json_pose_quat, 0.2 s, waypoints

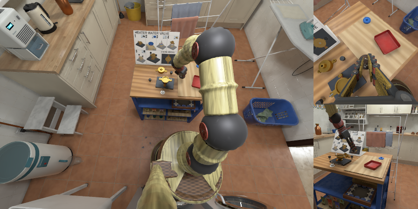R 682 -32 151, 37 -33 -87, -68 -73 -1, 14. Camera 39 192 956, 41 0 -91, 0 -100 0
{"arm": {"position": [0.682, -0.032, 0.151], "rotation": [0.088, 0.900, -0.355, 0.238], "gripper": 0.014}}

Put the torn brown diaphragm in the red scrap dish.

{"arm": {"position": [0.681, -0.100, 0.141], "rotation": [0.092, 0.899, -0.355, 0.240], "gripper": 0.007}}
